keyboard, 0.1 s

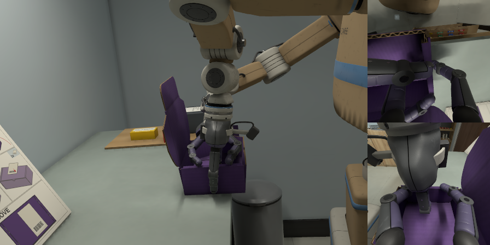R 35 269 723, -14 31 -94, -99 0 14, 49, tips 0 -34 147, 0 32 147. L 32 323 712, -15 99 -6, -18 -9 -98, 11, tips 0 11 145, 0 -16 146. Base. Camera 344, -3 24 97, 99 11 0

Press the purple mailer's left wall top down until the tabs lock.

R> z3 L> x2 thumb 0 5 0 index 0 -1 0
